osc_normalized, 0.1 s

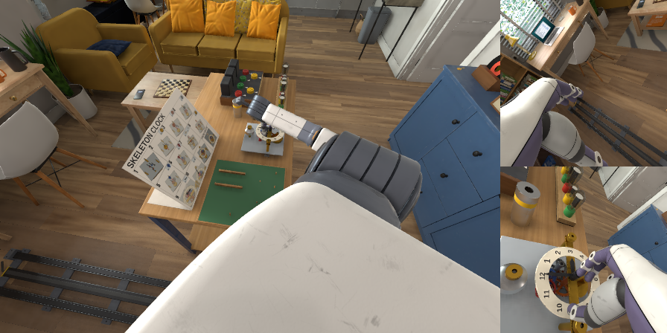R 423 -605 122, 2 -3 -100, 2 -100 3, 42, tips 15 18 125, 24 76 126, 6 75 125, -10 40 66, -21 39 60. L 537 153 493, 0 0 -100, -100 0 0, 96, tips 15 12 123, 21 -106 124, 4 -106 125, -13 -107 122, -28 -104 102. Base. Head -52 55. Camera 92 -54 737, 36 -45 -82, -78 -62 0

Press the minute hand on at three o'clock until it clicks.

[0.001, -0.002, 0.020, 0.000, 0.000, 0.000, 0.11, 0.000, 0.000, 0.000, 0.000, 0.000, 0.000, 0.000, 0.000, 0.000, 0.000, 0.000, 0.000, 0.000, 0.000, 0.000, 0.000, 0.000, 0.000, 0.000, 0.000, 0.000, -1.00, 0.000, 0.000, 0.000, 0.000, 0.000, 0.000, 0.000, 0.000, 0.000, 0.000, 0.000, 0.000, 0.000, 0.000, 0.000, 0.000, 0.000, 0.000, 0.000, 0.000]
